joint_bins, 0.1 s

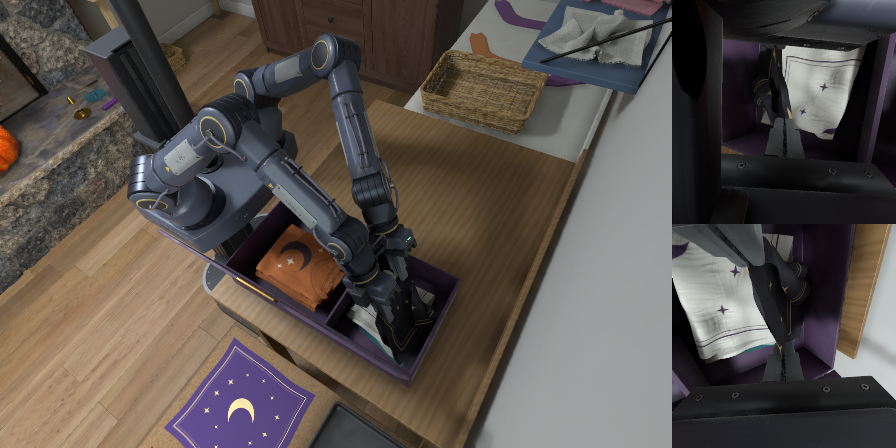R joints -33 62 -45 74 12 30 -85, 679 -157 97, 46 -14 -87, 88 0 47, 3. L joints -12 62 18 70 -55 35 -39, 658 -48 97, 46 -23 -86, -88 0 -47, 2. Torso joints 484. Base. Camera 842 -447 936, -39 43 -82, 83 55 -10

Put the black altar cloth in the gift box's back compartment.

128 127 128 129 128 128 128 3 128 128 128 129 128 129 128 5 128 128 128 128
